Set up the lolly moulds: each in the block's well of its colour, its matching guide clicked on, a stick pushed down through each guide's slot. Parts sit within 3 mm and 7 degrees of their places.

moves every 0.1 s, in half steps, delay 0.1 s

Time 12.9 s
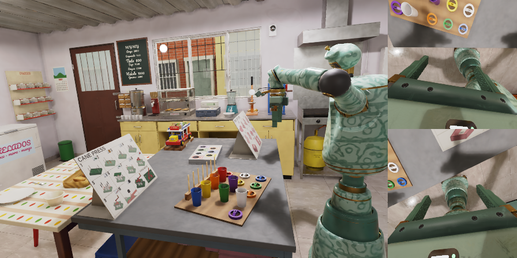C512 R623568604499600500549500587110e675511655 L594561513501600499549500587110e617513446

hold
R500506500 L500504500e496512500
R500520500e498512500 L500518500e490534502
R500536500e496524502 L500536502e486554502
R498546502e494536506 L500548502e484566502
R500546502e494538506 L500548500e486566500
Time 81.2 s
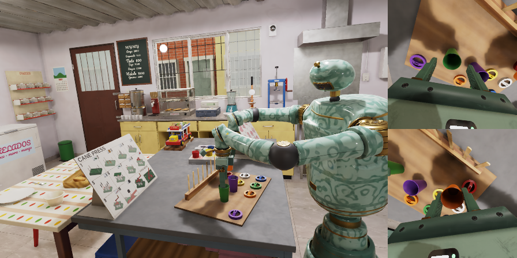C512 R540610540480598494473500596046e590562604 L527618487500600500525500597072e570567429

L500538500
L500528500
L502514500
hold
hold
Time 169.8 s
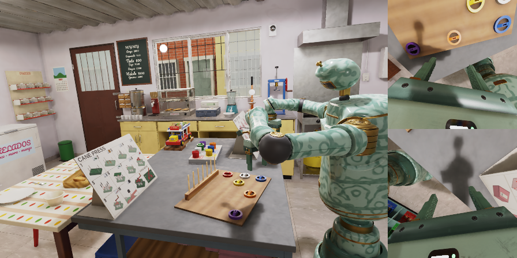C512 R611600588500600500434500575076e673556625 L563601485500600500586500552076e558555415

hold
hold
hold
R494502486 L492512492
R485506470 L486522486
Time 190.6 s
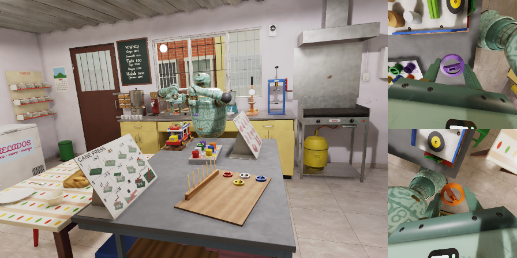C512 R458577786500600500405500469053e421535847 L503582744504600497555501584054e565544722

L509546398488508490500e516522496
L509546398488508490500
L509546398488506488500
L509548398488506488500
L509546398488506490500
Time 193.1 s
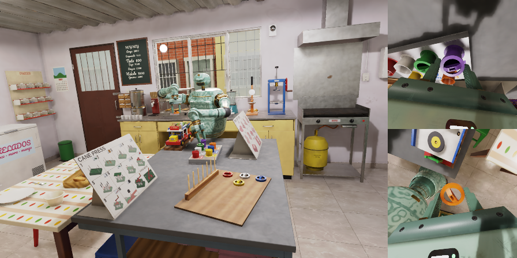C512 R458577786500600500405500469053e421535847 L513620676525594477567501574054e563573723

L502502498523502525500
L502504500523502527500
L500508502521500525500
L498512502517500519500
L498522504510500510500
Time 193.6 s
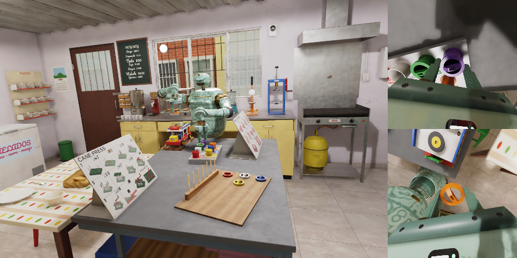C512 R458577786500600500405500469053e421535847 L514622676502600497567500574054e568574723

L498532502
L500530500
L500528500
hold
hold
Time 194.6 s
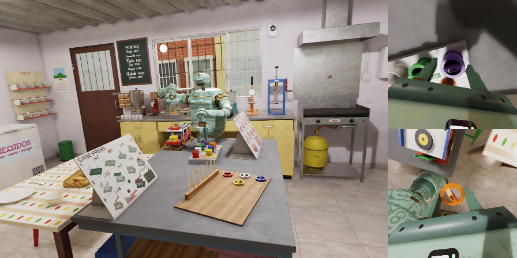C512 R450577789500600500402500480053e419535852 L513624677499600500567501574069e569575723

R423498540502532500500 L500460502
R421500538500534502500 L500434506
R421500538500534502500 L502410514
R421500540500534500500e485510552 L503402532e502474496
R423500540500534500500 L502408554e524454497
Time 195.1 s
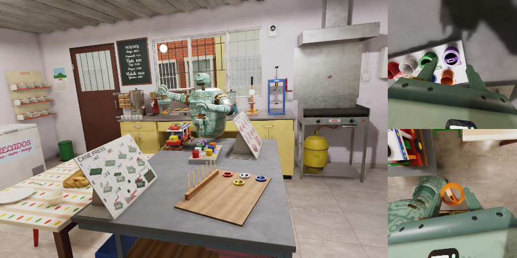C512 R428577800500600500401500512053e413535868 L513607679498600499567502574069e570569722

R423500540502534502500 L502426574
R423500540502534502500 L503440588
R421498538500534502500 L503450598
R421500538500532500500 L503456602502500498500
R425500536500532500500 L505460604
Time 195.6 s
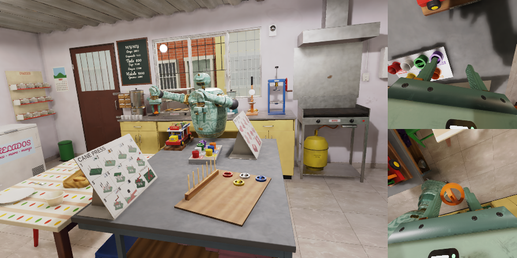C512 R406577810500600500410500544053e410537880 L513589701498600498567503574069e578558721

R431500534500530502500 L503460604
R447498526500522502500 L503460604
R467500517500514502500 L503460602502502498500e500454504
R486500508 L503460600e494450504
L503466594504500498500e488456508
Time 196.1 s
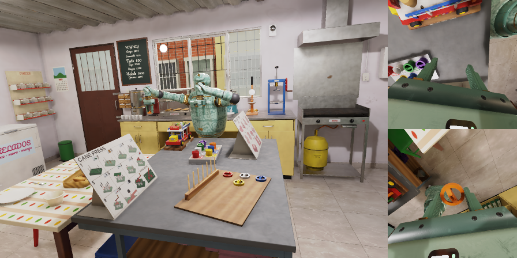C512 R392578817500600500421500562053e409538885 L513578729499600498567502574069e582547723

R502496500500500500500 L502492566
L501518534
L500518512
hold
hold
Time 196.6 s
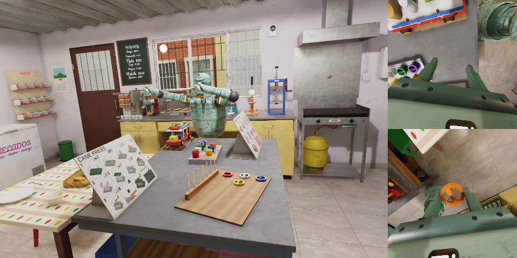C512 R391577817500600501421500562053e409538885 L513577741499600500567501574069e580543723

hold
R500500500 B500500501
B497502508
B491505523
B485509538
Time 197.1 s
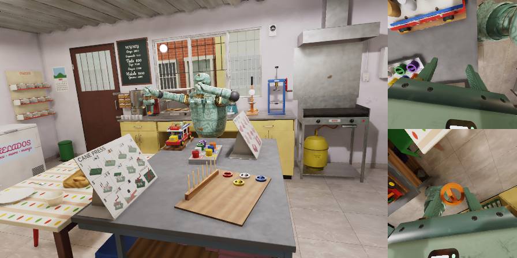C512 R392578815500600500420500560053e410538884 L516577741500600500566500575069e582543724

B480511551
B477513561
B475514567
B474514568
B475514565
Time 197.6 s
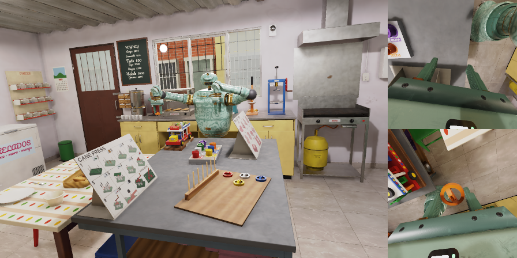C512 R419578787500600501409500541053e419538861 L555577742499600500548500588069e620543738

B478513558
B482510547
B487507534
B493504518
B499503508
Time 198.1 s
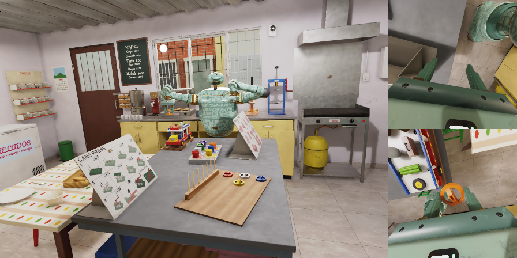C512 R444577770500600500403499524053e432538840 L587577750499600500531501595069e654543761

B504507509
B508514517
B512522527
B515529536
B518535544
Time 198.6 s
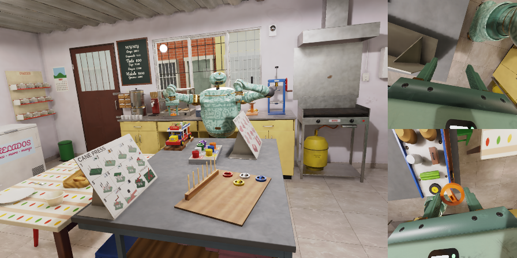C512 R456577756500600500402500517053e439538828 L600577746500600500525501597069e664543762

B520539549
B522542553
B522544555
B522545556
B522544556
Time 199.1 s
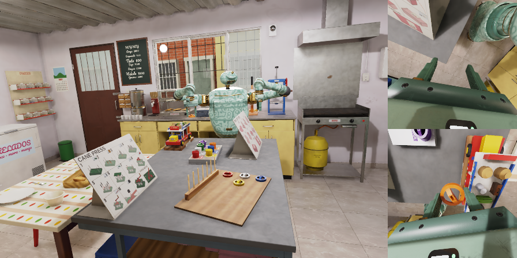C512 R498578718500600501400500498053e465538787 L641577737500600500505500600069e700543765

B522542553
B520538548
B517533542
B514528535
B511521527
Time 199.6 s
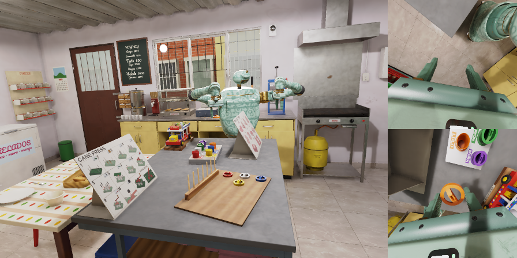C512 R544577691499600501402500479053e500538751 L680578736499600500486500599069e734543775

B508514518
B504506508
hold
hold
hold
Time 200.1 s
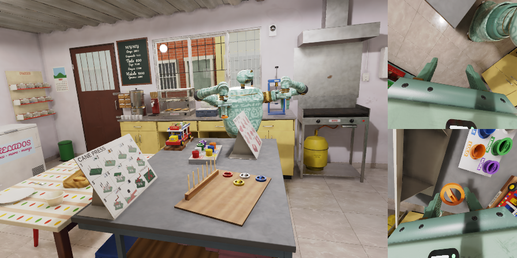C512 R555577686500600500403500475053e512538742 L689577737500600500482500598069e744543780

hold
hold
hold
hold
hold
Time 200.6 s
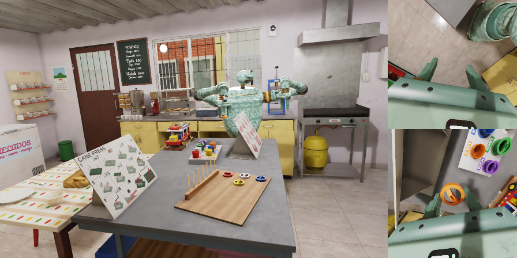C512 R555577686500600500403500475053e511538742 L689577737500600500482500598069e744543780

hold
R494506496498504502500
R488514490496510502500
R478528483492520504500
R471538475488528506500
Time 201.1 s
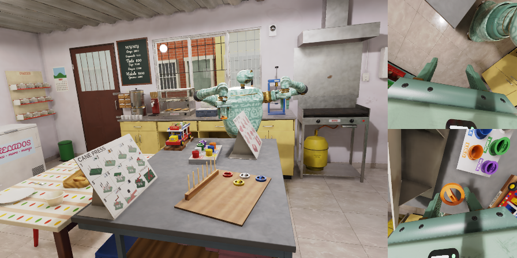C512 R553580685498600498402498480053e511539742 L689577737500600499482500598069e744543779

R467542471486530506500
R467544469484530506500
R467544469484532506500
R465544471484532504500
R465544471484530504500
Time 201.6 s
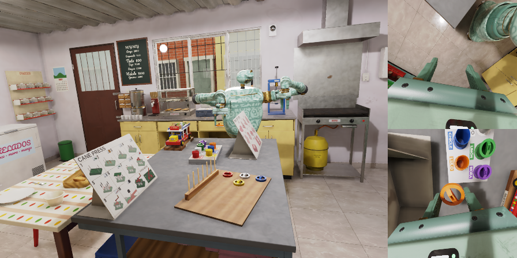C512 R544592676491599486401492511053e508545743 L689577737500600499482500598069e744543780

R465544469482530501500
R465544469482530501500
R467544471482530501500
R469544471482530499500
R469540473482528499500
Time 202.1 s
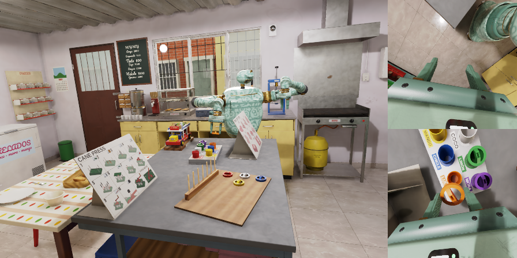C512 R534605667484595474408495540053e506551743 L689577737500600499482500598069e744543780

R477528479486520500500
R484518488490512500500
R492508496496506500500
hold
hold
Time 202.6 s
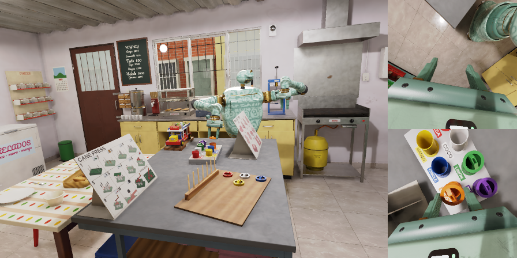C512 R530611663480593468415500553053e505555744 L689577737500600499482500598069e744543780

R500512500
R500526498
R500532498
R500530498
R498518496500502498500
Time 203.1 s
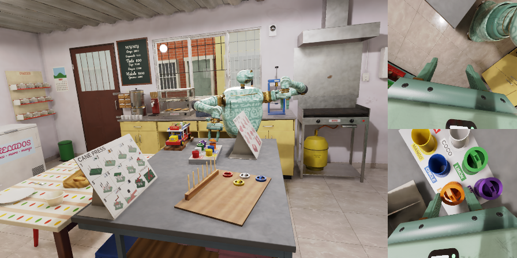C512 R530617662480593469415499552053e506557743 L689577737500600500482500598069e744543779

R494506494504502496500
R494502494514500490500
R496502496524500485500
R498502498529500483500
R500504498529500483500
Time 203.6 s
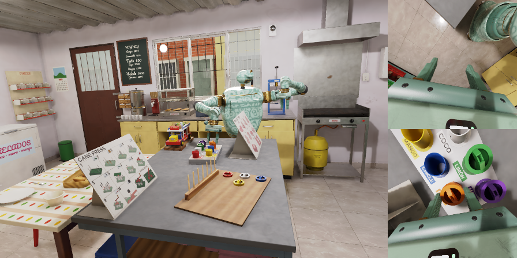C512 R528619661488598482415500553053e510559740 L689577737500600499482500598069e744543779

R500508500526500485500
R502514504520500487500
R502524506510500492500
R500532504
R500534502
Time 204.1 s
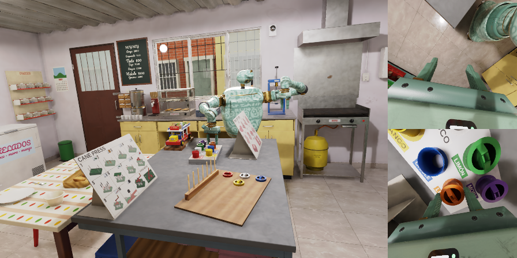C512 R529621662500600499415500553053e520561733 L689577738500600499482501598069e744543779

hold
hold
hold
R500512500 L508504504500498502507
R500502502500500500516 L520510511498494506500
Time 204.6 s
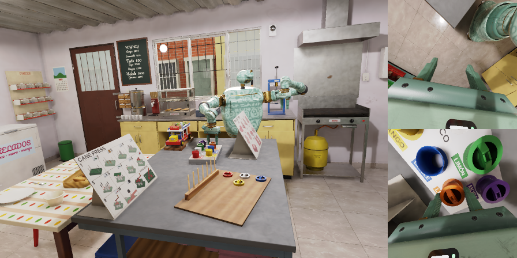C512 R529622662500600499415500553053e521562733 L690577738499600499482501598069e744543779

R502500502 L537518523498488510500
R500496502 L555526538496484514500
R500482502 L563530546496482516500
R500468502 L559528544498484516500
R502446502 L543520531498488512500
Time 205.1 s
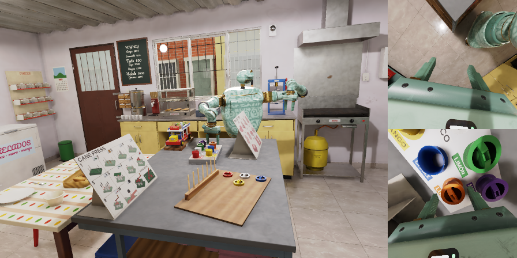C512 R529620662500600499415500553069e519561734 L702584747488599495469501595076e752551798

R502424506 L527514519500492506500
R510412516e486450510 L512506508500496502500
R515412524502500500500
R515414526 L500500502
R515422524
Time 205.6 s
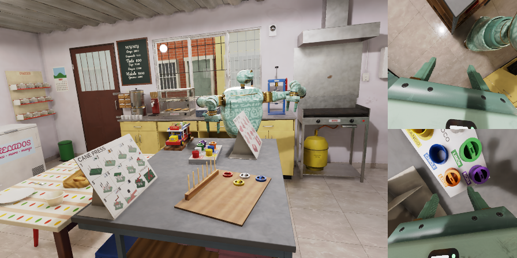C512 R532598666500600499415500553069e516550736 L707587750484598493464500593076e755554810

R511442518
R508464512
R504484506
L500498500
R500498502
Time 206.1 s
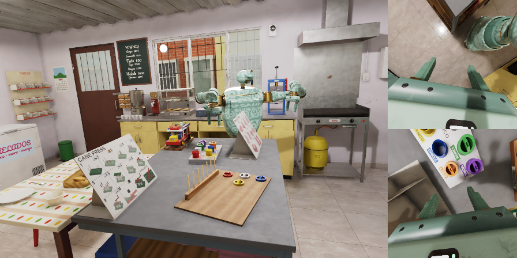C512 R534587669500600500415500553069e515544738 L707587750484599494464500593076e755554810

hold
hold
B500503497
B501508492
B501514486
B502520480
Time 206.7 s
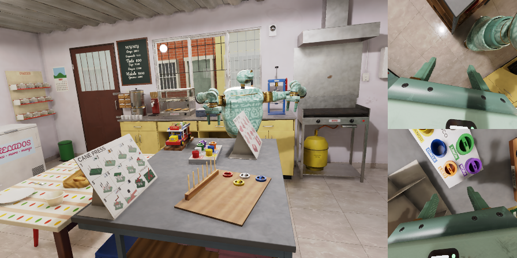C512 R534587670500600500416500554069e515544739 L708586749484599494465500594076e756554809

B502526475
B503531470
B504535465
B504540459
B504545455
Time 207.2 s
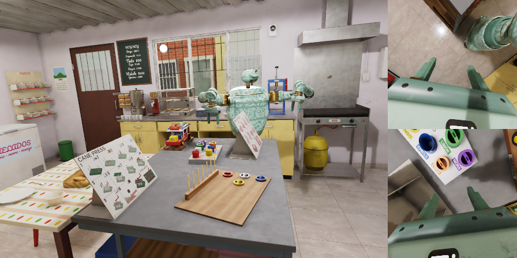C512 R533587679500600500422500562069e522544750 L714587740483599495475500597076e768554794

B505549452
B506552448
B507555445
B508557443
R500500500 B508559441
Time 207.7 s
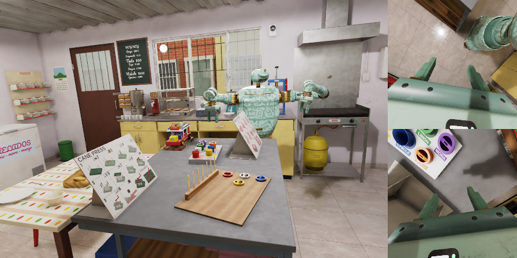C512 R534587697500600500435500576069e536544768 L724587721483599499494500600076e787554764

B507561438
B507562438
B508563438
B508563437
B508562438
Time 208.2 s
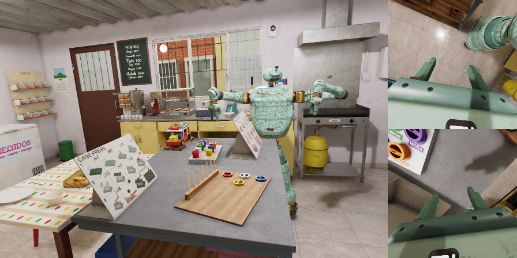C512 R539587717500600500455500589069e559544786 L730587696483599503518500598076e801554723

B508561439
B508559441
B507557443
B506555446
B506552448
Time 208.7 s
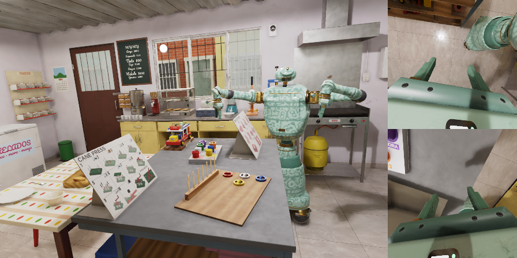C512 R549587735500600500477500597069e584544798 L729587671484598507540500592076e805554680

B506548452
B505543457
B504539461
B503535465
B503530470
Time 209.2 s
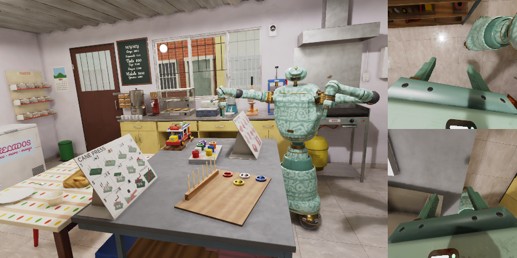C512 R559587747500600500494500600069e605544803 L725587652486598509556500583076e802554648

B502525475
B502519481
B501513487
B500507493
B500503497
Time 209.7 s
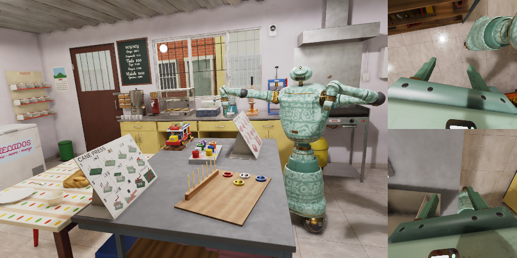C512 R565587752500600500503500600069e615544804 L722587643486598511563500578076e798554632

B501505495
B503510488
B505517481
B507523475
B509529469
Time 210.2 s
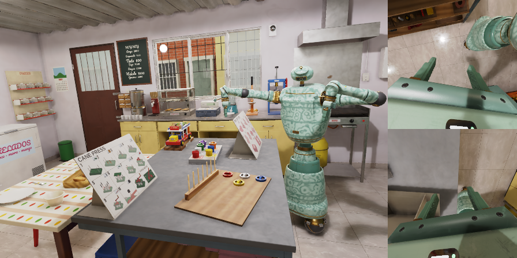C512 R567587755500600500507500600069e619544804 L719587639487599511566500575076e795554625

B510534462
B512539456
B514544451
B515549446
B517553441
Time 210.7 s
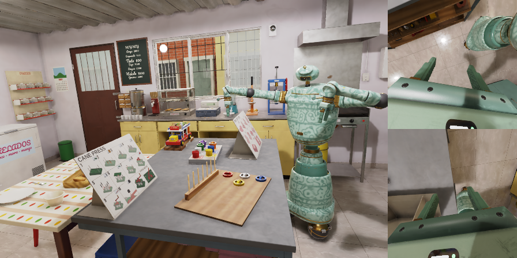C512 R574587762500600500522500598069e633544802 L707587625489599513576500564076e780554599

B518556438
B519560434
B521562430
B522564428
B522566427
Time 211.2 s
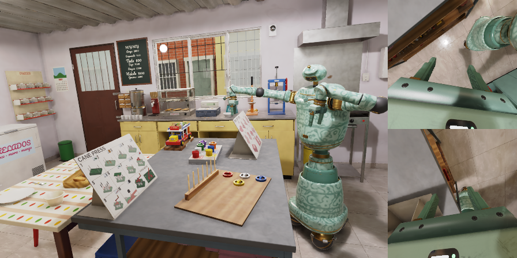C512 R588587771500600500545500589069e655544796 L683587605492598515590500544076e747554563

B522567425
B523568424
B523568424
B523567425
B522566427
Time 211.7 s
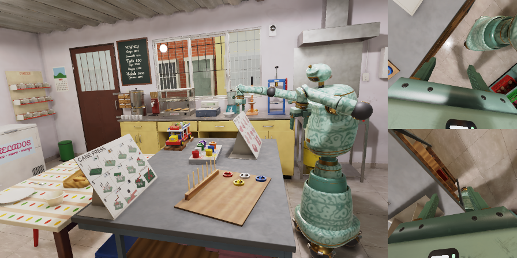C512 R606587777500600500569500572069e678544782 L650587590497598517599500516076e699554532

B522565428
B521562430
B520559433
B518557437
B517553442
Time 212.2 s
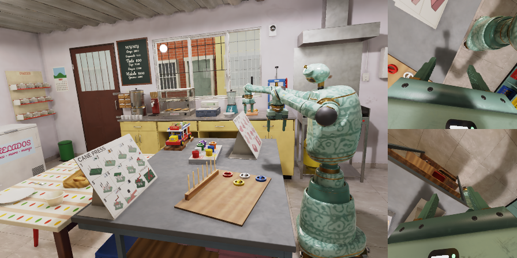C512 R624587777500600500586500551069e695544763 L616587586502598517599500488076e647554517

B515549446
B514545451
B512540456
B511534462
B509528468
